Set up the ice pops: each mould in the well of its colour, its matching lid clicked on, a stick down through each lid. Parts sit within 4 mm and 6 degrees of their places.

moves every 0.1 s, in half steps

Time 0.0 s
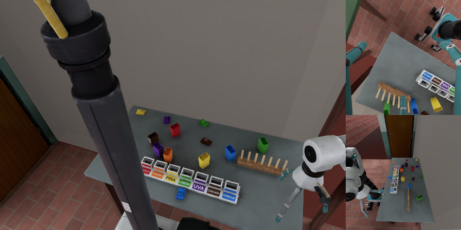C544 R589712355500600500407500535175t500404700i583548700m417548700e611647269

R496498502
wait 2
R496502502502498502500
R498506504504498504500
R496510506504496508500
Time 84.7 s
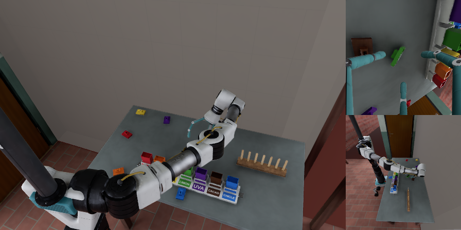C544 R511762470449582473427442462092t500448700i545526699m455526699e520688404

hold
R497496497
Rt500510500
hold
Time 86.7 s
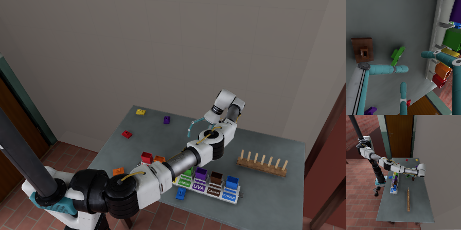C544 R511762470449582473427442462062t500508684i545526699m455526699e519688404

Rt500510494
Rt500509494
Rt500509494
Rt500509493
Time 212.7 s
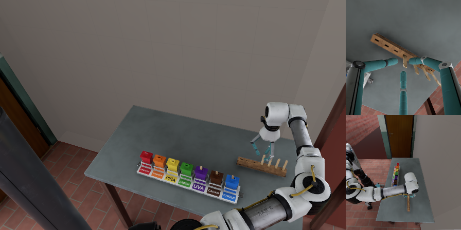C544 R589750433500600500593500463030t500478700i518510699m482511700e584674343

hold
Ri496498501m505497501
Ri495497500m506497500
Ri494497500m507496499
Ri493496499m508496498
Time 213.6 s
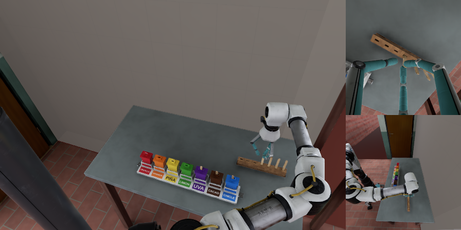C544 R589750433500600501593500463011t500478700i507503699m494503699e584674343

Ri492496498m507497498
Ri490497497m509497497
Ri489498496m511498496
Ri489499496m512500496
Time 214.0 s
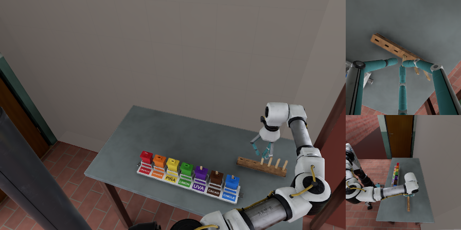C544 R589750433500600501593500463009t500478700i505501699m495501699e584674343

Ri488501496m513501496
hold
R498486499
R498468499
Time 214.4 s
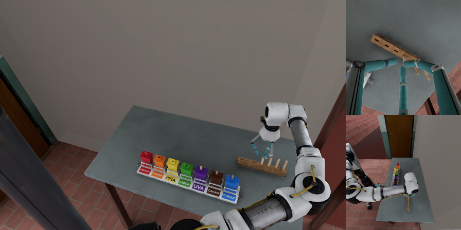C544 R589750433500600501593500463009t500478700i505503699m495503699e584674343

R492442498
R479418496
R453408491
R419414492
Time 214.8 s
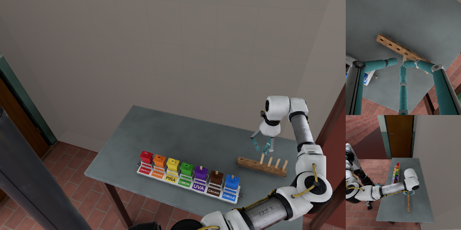C544 R587739433500600501593500463009t500478700i505503699m495503699e584672342

R389430488499500502500
R369442488
R362452487
R361456486499500502500e491490522
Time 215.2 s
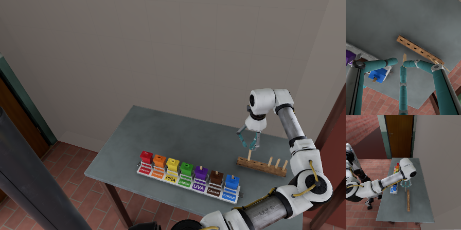C544 R568729431500600501593501463009t500478700i505503699m495503699e583670344

R359460486e489488530
R356464486
R356468486498500504500
R356468486
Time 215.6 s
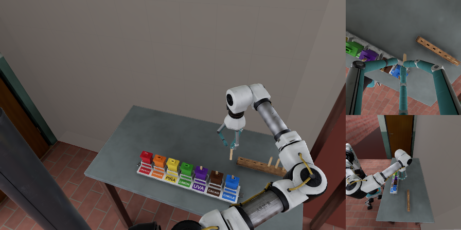C544 R545723430499600501593501463009t500478700i505503699m495503699e581669350

R358470487500500504500
R357474485
R356478486
R356482486e462488561
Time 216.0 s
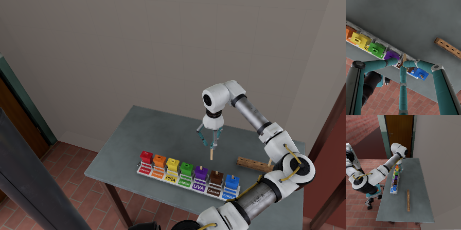C544 R522719428498600501593502463009t500478700i505503699m495503699e576668359

R361488487501500503500
R371494488
R394504488
R421512491
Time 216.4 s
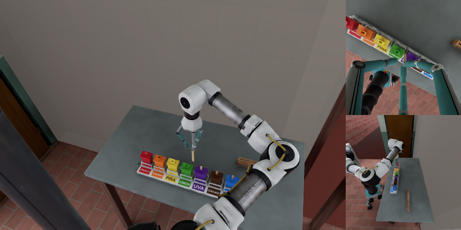C544 R501718426497600501593503463009t500478700i505503699m495503699e568666369

R449516494498500504500
hold
hold
hold
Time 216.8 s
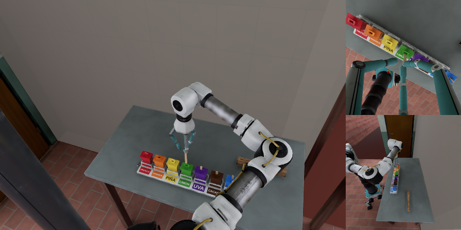C544 R495721426496600500593504463009t500478700i505503699m495503699e566667372

hold
R498508499501498498500
R500520500499494497500
R498528499
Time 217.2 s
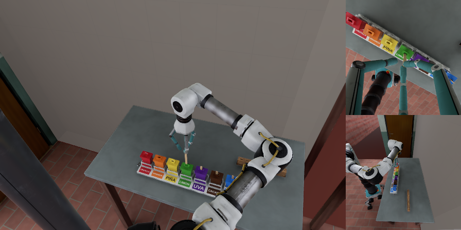C544 R495723426496600500594503465009t500478700i505503699m495503699e566667372

R498532499
R498534499
R499540497
R499550497
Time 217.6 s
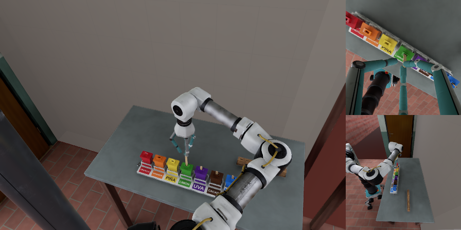C544 R495728426497600500594503466009t500478700i505503699m495503699e566669372

R497560496
R498568499
R498568499
R498562499
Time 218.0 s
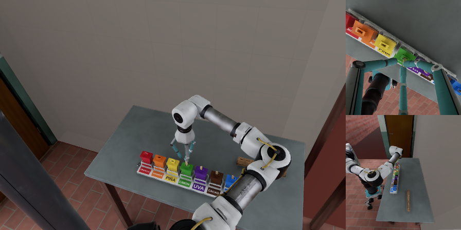C544 R495739426497600499594503466009t500478700i505503699m495503699e566673372

R499552497
R499534497
R499518497
hold
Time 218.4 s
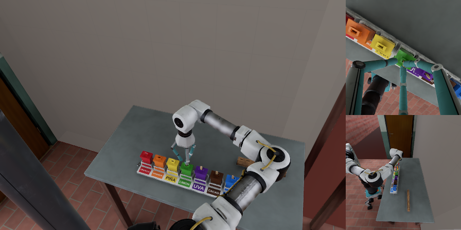C544 R495744426497600500594503466009t500478700i505503699m495503699e566676371

hold
hold
hold
R497504496e501496498
R498510495
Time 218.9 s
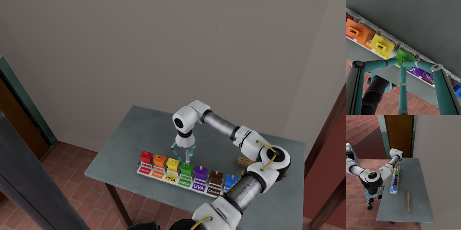C544 R495745426497600500594503466009t500478700i505503699m495503699e566676371

R498512495
R500514496
R499512497
R499512497
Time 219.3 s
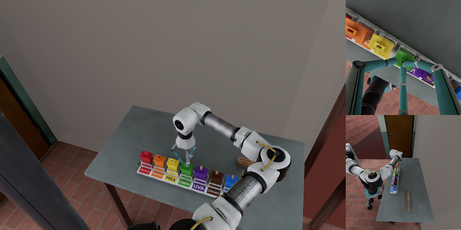C544 R495747426497600500594503466009t500478700i505503699m495503699e567676371

R497508496
R497506496
hold
hold
R498502499498500499500i494500498m506500498
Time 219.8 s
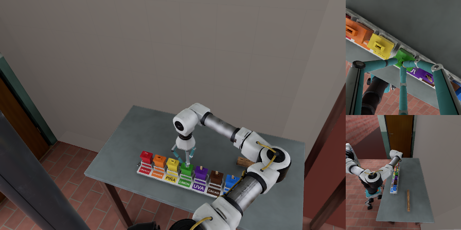C544 R495748426497600500594503466009t500478700i505503699m495502699e567676371

R498498499i500500501m500500501
R496482498500500500500t500499500i501500500m499501500
R501460498t500498500i501501500m499501500
R523442499t500497500i501501499m499501499
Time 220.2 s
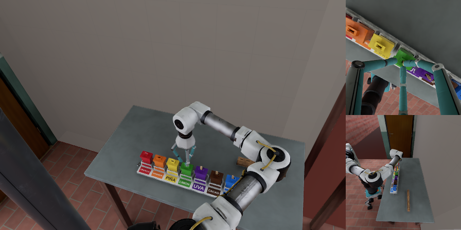C544 R495745426497600499594503466013t500477700i507503699m494503699e567676371

R555436499t500497500i502502500m498501500
R589446501501500498500t500496500i509506500m491506500
R615460503t500498500i510506501m489507501
R630474502t500501500i508505500
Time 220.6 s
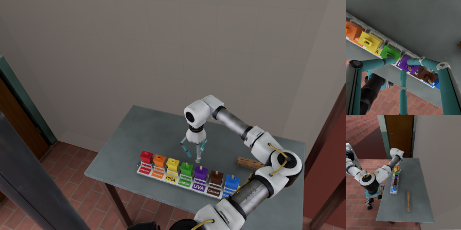C544 R510737426497600500594503466030t500473700i516509700m484509699e572673364

R636480503501502498500t500503500i504502500
R636484503t500504500
R638488504499502497500t500504500
R636492503
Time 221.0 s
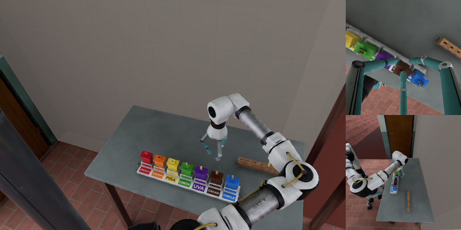C544 R532735427497600500594502465030t500478700i518511699m482510700e579672353

R638496504t500501500e527494444
R636498503502500496500e524490449
R639498502502502496500
R636500503
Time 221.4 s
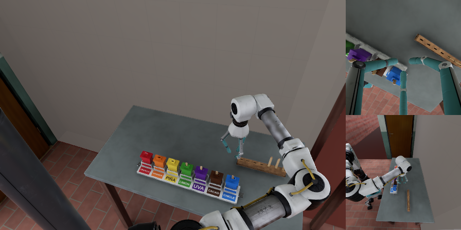C544 R555735428498600500593502464029t500479700i518511699m482510700e583671344

R638502504
R636506503
R636510503500500496500
R634514502
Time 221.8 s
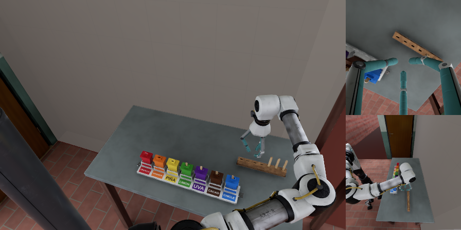C544 R578736429499600500593501464029t500479700i518511699m482510700e585672340

R630522502
R607536501
R581550499502502496500
R546554499
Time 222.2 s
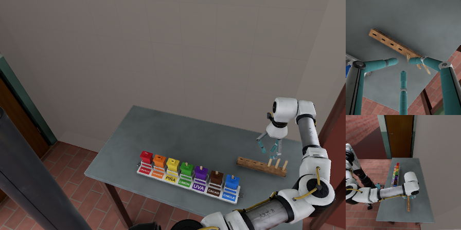C544 R595743430500600500593500464029t500479700i518511699m482510700e585673340

R522552498
R505536498
R499524497
R496510498500500500500
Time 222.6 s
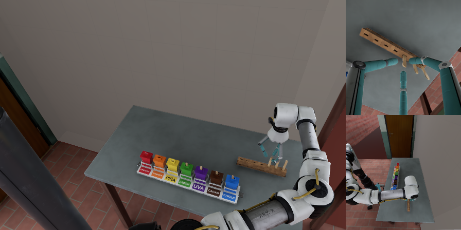C544 R597750430501600500593499463029t500479700i518511699m482510700e585674340

R495502497
hold
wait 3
Ri494497500m506496500
hold
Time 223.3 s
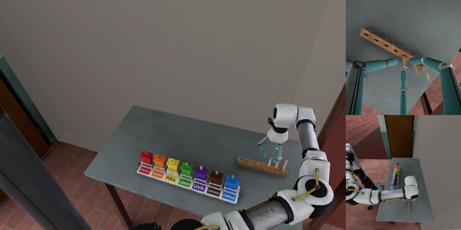C544 R597750430501600500593499463028t500479700i517510699m483510700e585674340

Ri494497500m506496499
Ri494496500m507496499
Ri494496499m507496499
Ri493496499m507496499
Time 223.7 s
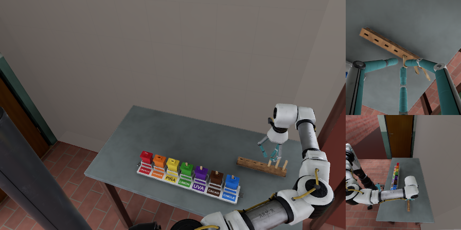C544 R597750430501600500593499463014t500479700i509505699m493504699e585674340

Ri494497499
Ri494497499m504498499
Ri491496497m507498498
Ri490496496m510498497
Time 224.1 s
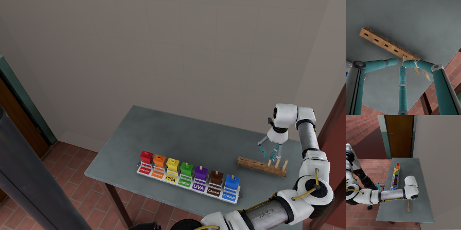C544 R597750430501600500593499463009t500479700i505502699m494501699e585674340

Ri490497496m512499496
Ri489498496m512500496
Ri488499496m513502496
hold
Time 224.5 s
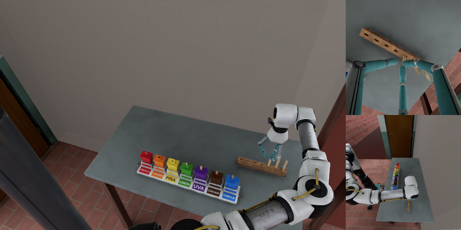C544 R597750430501600500593499463009t500479700i505502699m495502699e585674340

R499486497
R497468496
R490442497
R477418497
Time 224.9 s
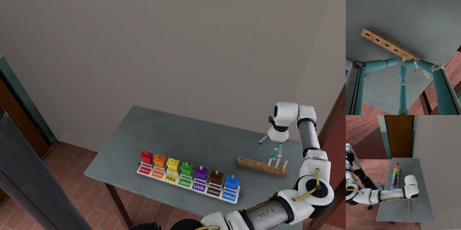C544 R597746430501600500593500463009t500479700i505502699m495502699e585674340

R451410499
R414420501
R384436503
R366450503499500502500e495490513
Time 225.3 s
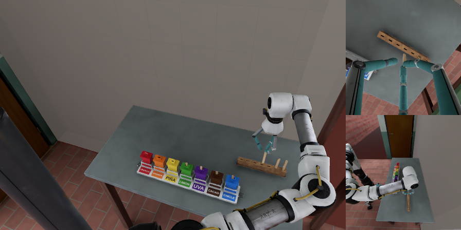C544 R586734430501600500593499463009t500479700i506502699m496502699e585671341

R360456502e492490520
R358462501e491486527
R356466500501500503500e485494533
R355468502e484492539
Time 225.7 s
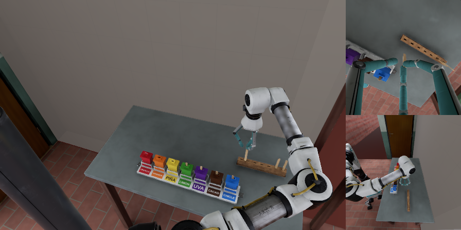C544 R564727431500600500593500463009t500479700i506502699m496502699e583669345

R355470502
R356470500
R356472500498500504500
R355474502
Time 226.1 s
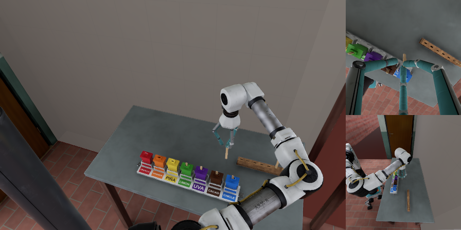C544 R540723431499600501593501463009t500479700i506502699m496502699e579668353

R355478502
R355478502501500503500
R355480502
R355482502501500503500e449488568
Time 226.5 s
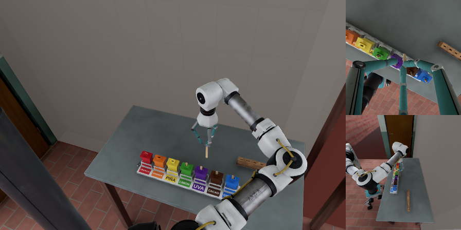C544 R517720432498600501593502463009t500479700i506502699m496502699e572667364

R355484502501500503500
R355488502
R360492500500498504500
R369498500
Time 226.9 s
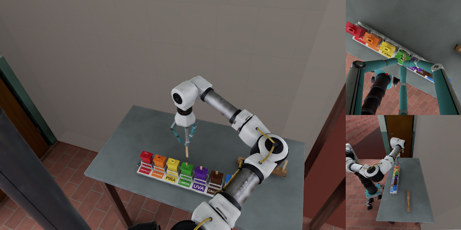C544 R493718433497600501593503463009t500479700i506502699m496502699e561665377

R392506500
R420514499501500503500
R449514498
R474510498
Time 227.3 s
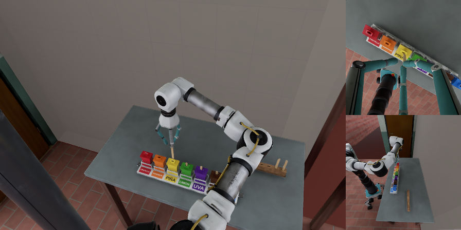C544 R478720433496600501593504463009t500479700i506502699m496502699e553666384

hold
hold
hold
hold
R499508497500496496500
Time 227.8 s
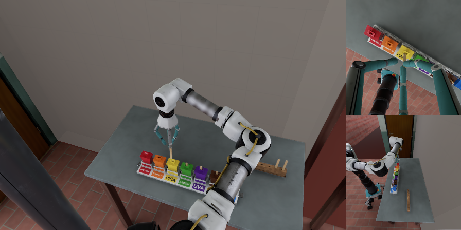C544 R477721433495600501593505463009t500479700i506502699m496502699e553666384

R499520497499494493500
R496530498
R496532498
R496534498499498497500
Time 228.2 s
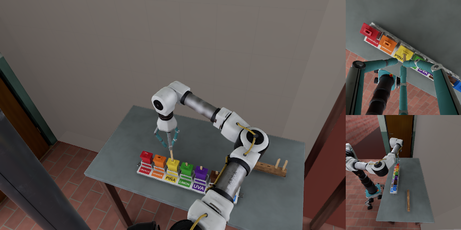C544 R477725433498600500594502466009t500479700i506502699m496502699e551667385

R499538497
R499550497
R499562497
R499568497
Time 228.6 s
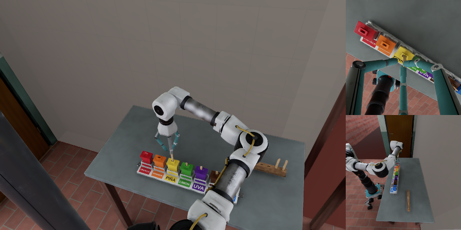C544 R477733433499600500594501466009t500479700i505502699m496502699e552671385

R499570497
R497562496
R497552496
R499534497
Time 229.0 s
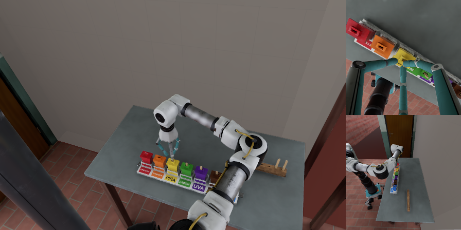C544 R477743433499600500594501466009t500479700i505502699m496502699e552675385

hold
hold
hold
hold
R496504498
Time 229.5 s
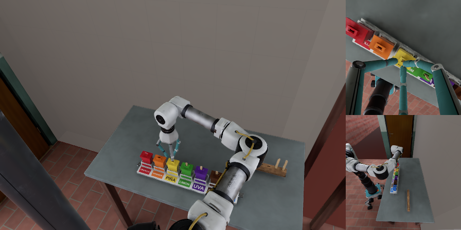C544 R478745433499600500594501466009t500479700i506502699m496502699e552676385

R496508498
R496512498
R496514498
R496514498
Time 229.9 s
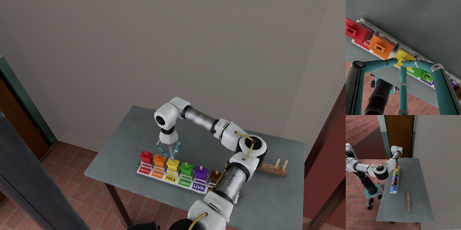C544 R477746433499600500594501466009t500479700i505502699m496502699e552677385

R496512498
R498508499
R499506497
hold
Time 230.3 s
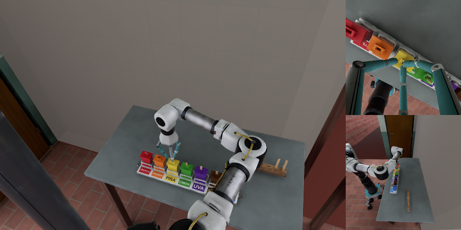C544 R477748433499600500594501466009t500479700i505502699m496502699e552678385

hold
hold
R499498497
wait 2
Ri494499498m506500498
R499496497i499500500m501500500
R497480496t500499500i501501500m499501500e504488497
R501462498t500498500i501501500m499501500e506478497
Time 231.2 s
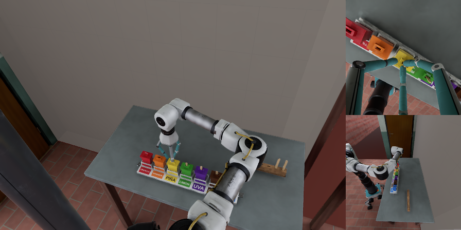C544 R477747433499600500594501466011t500478700i507503699m494503699e552677385

R524446497t500497500i501501500m498502500
R556444495t500497500i502502500m497502500
R594454492t500495500i510507500m489507500
R619468492t500498500i510507500m489506501
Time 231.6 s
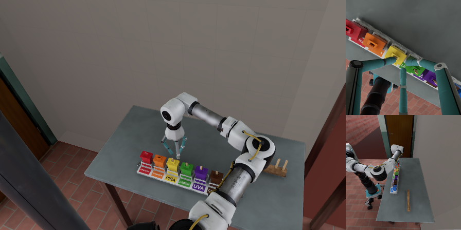C544 R487739433499600500594501466025t500473700i513507699m487507699e557673381

R633480490500502500500t500501500i508505500m492505501
R636486489t500504500
R638492490t500504500
R638494490t500503500
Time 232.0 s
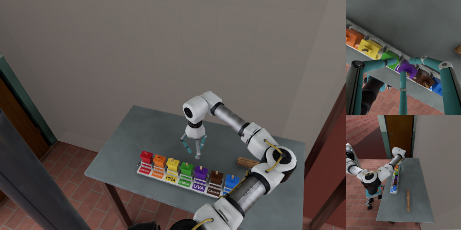C544 R510737432499600500594501466031t500477700i519511699m482510700e569673368

R638496490499502497500t500502500
R638496490e548496426
R638498490e542496427
R638498490e539496428
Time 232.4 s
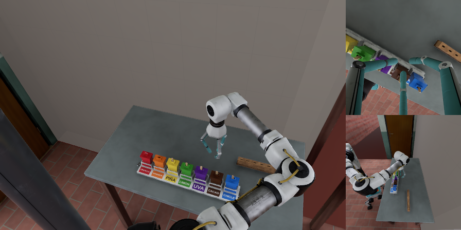C544 R533737431499600500594501465030t500479700i519511699m482510700e578672356

R639502488e535496432
R638502490
R638502490501502498500
R636502489
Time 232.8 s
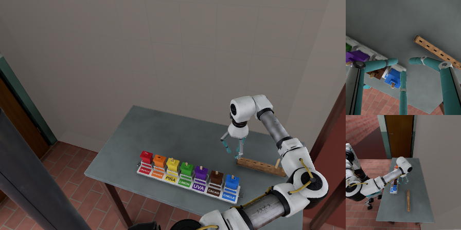C544 R556738429499600500593501464030t500479700i519511699m482510700e583672346

R637504488
R638504490
R638504490
R638506490501502498500
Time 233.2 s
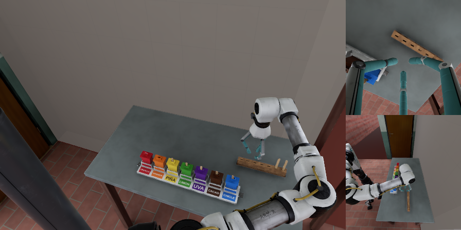C544 R578739428499600500593501464030t500479700i519511699m482510700e585672339

R636508489
R633512490
R615522492
R590532492
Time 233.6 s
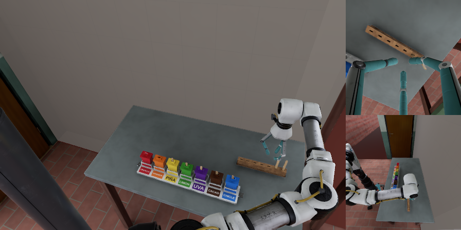C544 R600742427499600500593501463030t500479700i519511699m482510700e586673338

R555542494
R525542495
R506534497
R497522496
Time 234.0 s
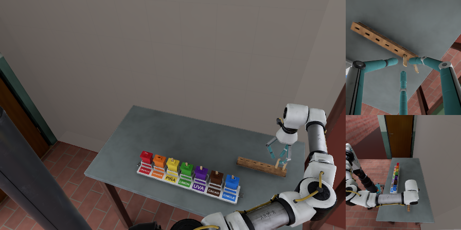C544 R605749427500600500593500463030t500479700i519511699m482510700e585674338

R496510498501500498500
hold
hold
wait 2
Ri494497500m506497500
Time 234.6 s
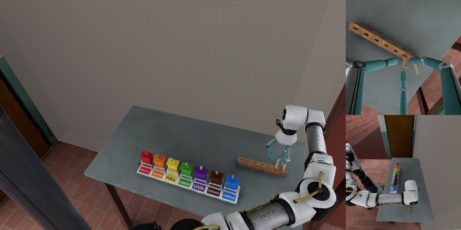C544 R605750427500600500593500463030t500479700i519511699m482510700e585674338

hold
Ri494497500m506496500
Ri494496499m507496499
Ri494496499m507496499
